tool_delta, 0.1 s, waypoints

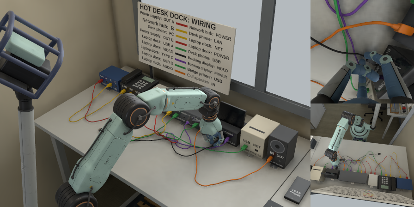R 169 1158 1304, 9 99 6, 82 -11 56, 21, tips 0 28 102, 12 7 146, -12 7 147. Base. Camera 1179, -4 58 81, 100 7 0

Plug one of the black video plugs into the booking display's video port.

R500499505500500499499t500500501i500500500m500500500 B500499500
